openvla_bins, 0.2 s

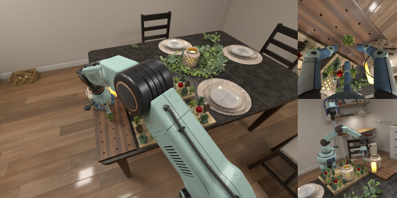R -228 50 750, 5 61 79, -47 -68 55, 56, tips 0 -36 147, 32 18 147, -31 18 147. Base. Head -18 48. Camera 736, 0 -67 -74

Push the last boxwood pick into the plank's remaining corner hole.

124 135 134 126 137 138 100 128 128 128 128 128 128 128 128 128 128 128 128 128 128
